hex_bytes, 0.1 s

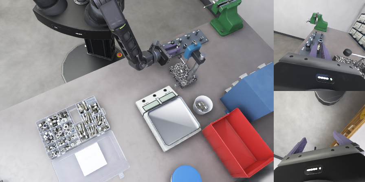R -748 745 504, 0 100 0, 96 0 -28, 110. L 254 873 657, 79 28 54, 56 0 -83, 18. Camera 925, 5 91 42, 100 -5 0

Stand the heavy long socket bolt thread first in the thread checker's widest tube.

800800800800800800000800800800800800800C93
